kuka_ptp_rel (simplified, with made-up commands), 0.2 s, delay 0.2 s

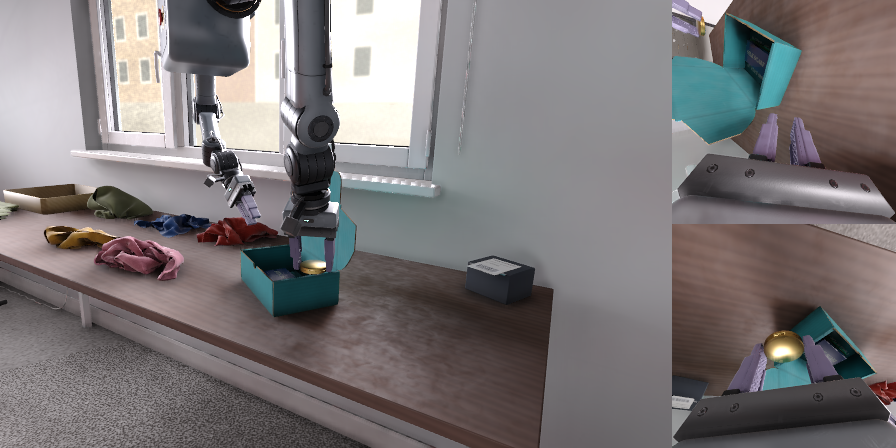R joints 18 95 -98 119 0 -9 33, 134 -413 137, 17 26 -95, -84 54 0, 52. L joints 8 50 -97 119 17 -24 100, 124 26 132, 25 -68 -69, -21 66 -72, 22. Torso joints 574. Base. Camera -150 -1093 387, 42 88 -23, 90 -43 4

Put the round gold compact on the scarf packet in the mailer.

R: PTP_REL {A1 0.66, A2 -4.39, A3 1.61, A4 2.86, A5 -4.93, A6 -5.77, A7 -5.03}
R: GRIP(49.6)
